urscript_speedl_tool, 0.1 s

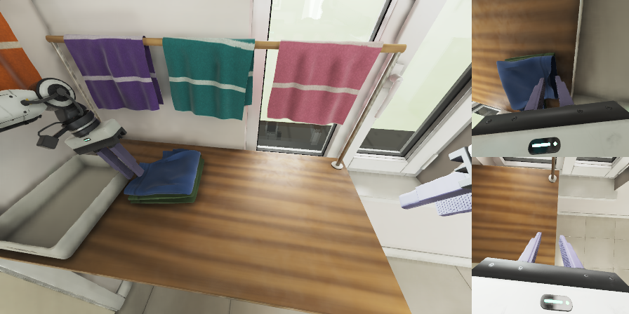R 336 272 177, 5 94 34, 97 3 -22, 47. L -314 403 374, 32 95 0, -95 32 0, 28. Base. Head 0 42. Camera 469, 0 67 74, 100 0 0

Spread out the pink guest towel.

speedl(in_tool([0.000, 0.000, 0.000, 0.00, 0.00, 0.00]), a=5) # right
rq_move(161) # right
speedl(in_tool([-0.004, 0.032, -0.013, -0.14, 0.00, 0.00]), a=5) # left
rq_move(200) # left
set_base([0.000, 0.000, 0.00])
set_head([0.00, 0.00])
